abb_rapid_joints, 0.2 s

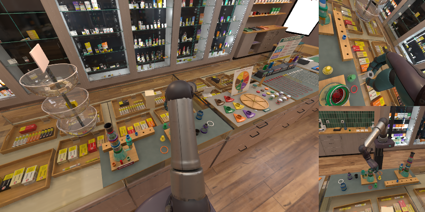R joints 20 53 -25 69 -117 -69 71, 608 -232 226, 0 0 -100, 70 71 0, 14, tips 15 33 124, 24 62 125, 7 62 125, -10 43 56, -22 42 50. Torso joints 932. Base. Camera 20 118 866, 68 -31 -67, -41 -91 0
MoveAbsJ [20.3,53.4,-24.9,69.0,-117.3,-69.4,70.5], vmax, fine, tool0;
g_MoveTo 14.1;
Set_thumb [15.1,33.0,124.3];
Set_index [24.3,62.4,125.3];
Set_middle [6.7,61.8,125.2];
Set_ring [-9.9,43.1,55.8];
Set_little [-22.3,41.9,50.4];
Set_torso [932.4];
Set_base [0.0,0.0,0.0];

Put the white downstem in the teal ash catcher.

MoveAbsJ [26.6,54.0,-26.5,66.0,-118.4,-75.3,67.6], vmax, fine, tool0;
g_MoveTo 0.0;
Set_thumb [16.1,44.2,121.2];
Set_index [23.1,55.8,123.4];
Set_middle [6.4,56.9,123.3];
Set_ring [-10.0,43.3,55.7];
Set_little [-21.7,41.1,50.9];
Set_base [-0.1,0.0,0.0];
